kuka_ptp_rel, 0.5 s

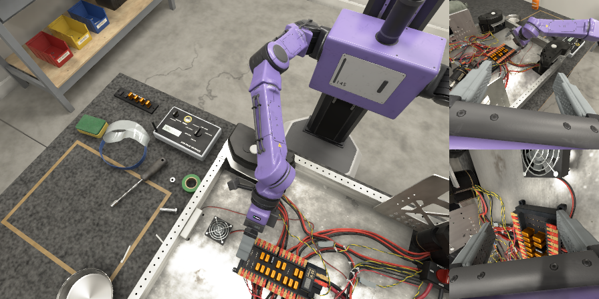R joints 114 10 55 51 87 55 113, 783 -107 112, 68 5 -73, -72 -6 -69, 94. L joints 147 75 88 114 104 76 -25, 416 191 407, 61 -67 -41, -78 -61 -15, 94. Torso joints 545. Camera 905 -90 845, -40 -25 -88, -49 87 -2

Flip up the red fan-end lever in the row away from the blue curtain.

R: PTP_REL {A1 -1.08, A2 -1.40, A3 0.78, A4 -3.79, A5 1.02, A6 1.01, A7 -2.91}
L: PTP_REL {A1 -0.06, A2 -0.16, A3 -0.05, A4 -0.08, A5 -0.02, A6 -0.09, A7 0.05}
